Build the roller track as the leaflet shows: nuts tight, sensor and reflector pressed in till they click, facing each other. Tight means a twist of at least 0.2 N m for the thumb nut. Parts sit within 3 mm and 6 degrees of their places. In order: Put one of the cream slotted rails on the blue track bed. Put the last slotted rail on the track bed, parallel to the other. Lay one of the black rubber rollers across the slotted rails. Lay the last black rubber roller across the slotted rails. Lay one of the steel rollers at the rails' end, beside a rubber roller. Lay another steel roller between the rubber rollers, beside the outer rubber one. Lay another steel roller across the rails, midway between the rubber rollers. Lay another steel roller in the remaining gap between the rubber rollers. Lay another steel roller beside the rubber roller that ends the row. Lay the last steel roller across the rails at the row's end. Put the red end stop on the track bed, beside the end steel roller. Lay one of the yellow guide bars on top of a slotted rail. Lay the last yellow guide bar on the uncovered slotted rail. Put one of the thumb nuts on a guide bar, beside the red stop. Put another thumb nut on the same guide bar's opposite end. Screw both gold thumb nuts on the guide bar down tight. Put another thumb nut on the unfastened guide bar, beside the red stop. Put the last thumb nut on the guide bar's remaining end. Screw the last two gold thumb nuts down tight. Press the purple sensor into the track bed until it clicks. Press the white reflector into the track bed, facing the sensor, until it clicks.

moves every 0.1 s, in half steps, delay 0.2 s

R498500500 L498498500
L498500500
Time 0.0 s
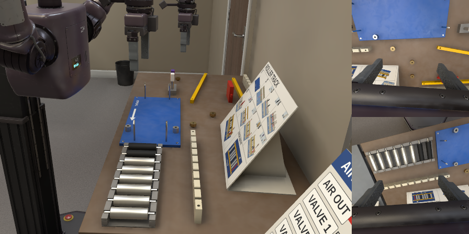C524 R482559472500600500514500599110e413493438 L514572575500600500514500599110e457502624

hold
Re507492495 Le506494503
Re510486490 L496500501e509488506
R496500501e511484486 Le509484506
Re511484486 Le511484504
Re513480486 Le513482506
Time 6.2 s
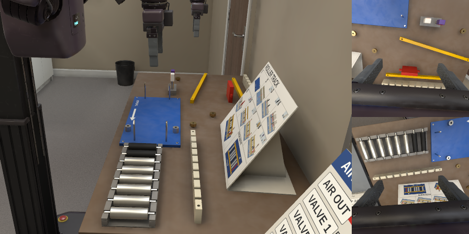C524 R493556473506600504506495600110e427475425 L527568624500600500501500600110e454483639

R505490442510506492500e462522475
R503494442512506492500e462526475
R500498443512504490500e462530475
R500504447514504490500e464538473
R499510451516502491500e469544472
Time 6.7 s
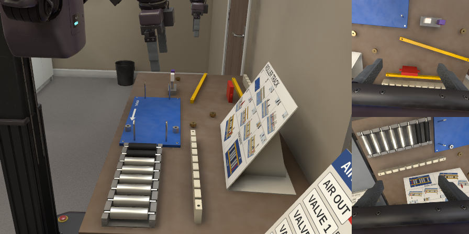C524 R496554457514598514512484598110e414482417 L527568624500600500501500600110e454483639

R498518457516498491500e474548475
R498524467516496491500e478552476
R498530477518494491500e484558477
R500536488518490491500e492564478
R504540501518486491500e503564482
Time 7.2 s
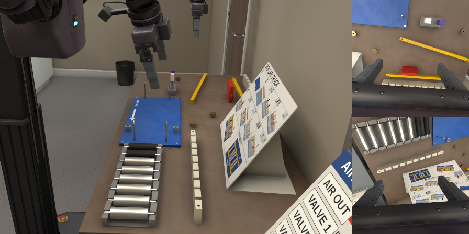C524 R496559445522593530509468594110e405498410 L527568624500600500501500600110e454483639

R505544515518484491500e509570483
R509546528516480491500e521572486
R513546541514476490500e534570490
R515546552514472490500e544566494
R517542562512468490500e549566499
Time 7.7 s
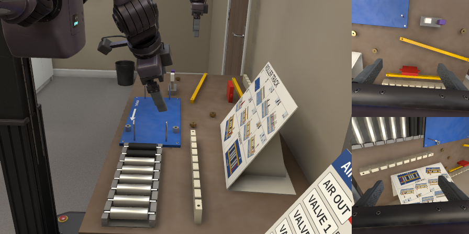C524 R499570448523584549490452587110e408515406 L527568624500600500501500600110e454483639

R516538568508466489500e557556502
R517534572504464487500e564544506
R517530576503460486500e569530513
R515528574498460487500e574522518
R512524569494460487500e576510520
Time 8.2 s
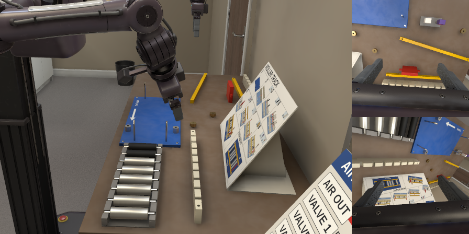C524 R504582466513577562458447574110e423528407 L527568624500600500501500600110e454483639

R509522563492458486500e575500524
R508520554488458486500e572488527
R508518544486460485500e568480529
R508514534484462485500e562472530
R508512522480464486500e559464531
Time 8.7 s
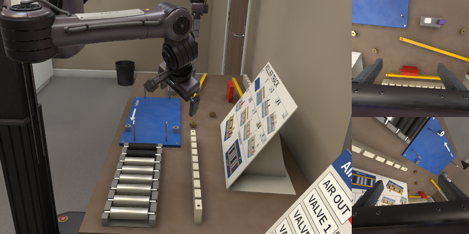C524 R508589483498581559426460553110e442527413 L527568624500600500501500600110e454483639

R510510510478466486500e553462532
R512506500478468486500e546458535
R514504490478470488500e542452536
R515500482476472487500e536454535
R517496475476474489500e530454534
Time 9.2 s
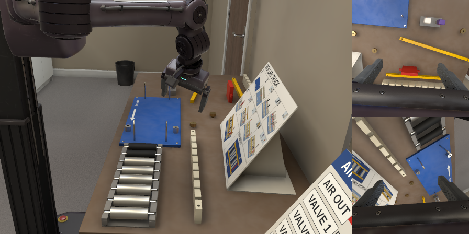C524 R512592487492591541407479531110e455515421 L527568624500600500501500600110e454483640

R518492471476476489500e526454533
R518488469477480490500e521456532
R518486467479484492500e517460530
R516484466481486492500e513464527
R514484468483488493500e510466524
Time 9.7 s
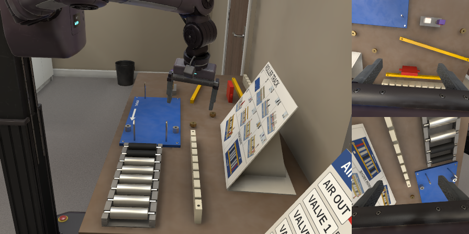C524 R518590479495598518401493512110e460503428 L527568624500600500501500600110e454483639

R514484470485490493500e508470524
R511486474487492496500e508476522
R508488479489494496500e507482518
R505490485492496497500e506488513
R500494490496498499500
